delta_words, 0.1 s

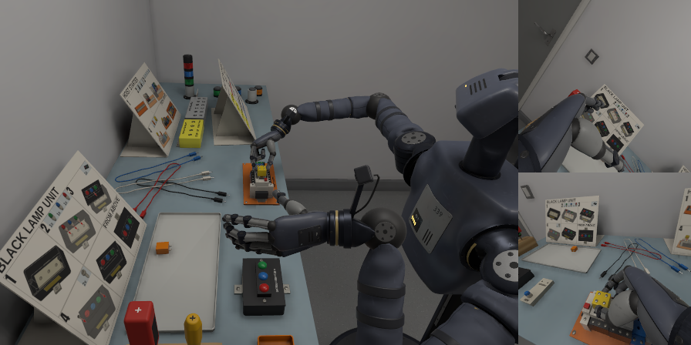R 41 647 1046, 3 76 -64, -100 -1 -6, 12, tips 15 29 124, 15 67 125, 7 45 63, -11 42 56, -22 42 51. L 11 404 513, -66 17 73, 74 -4 68, 96, tips 15 12 123, 21 -106 124, 4 -106 125, -13 -107 122, -28 -104 102. Base. Camera 753, 3 54 84, 100 -5 0

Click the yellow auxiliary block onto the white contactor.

R down 8 tipleft 1 close 12t504534485i507466485m500500500r500500500l500500500 L right 0 B500500500
